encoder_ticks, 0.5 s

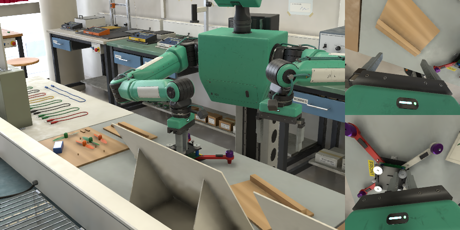R joints 78 10 -75 89 -103 102 160, 575 43 78, 0 0 -100, 100 10 0, 23. L joints 105 63 -96 102 98 -95 -143, 564 384 171, 0 0 -100, -3 -100 0, 110. Torso joints 596. Base. Camera 1688 825 680, -76 -56 -33, -58 81 -4
2934,2167,1190,3055,880,3206,3863,23,3243,2768,950,3214,3160,964,423,110,596,0,0,2048

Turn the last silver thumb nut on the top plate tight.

2934,2169,1190,3059,877,3203,3864,38,3243,2768,950,3214,3160,964,423,110,596,0,0,2048
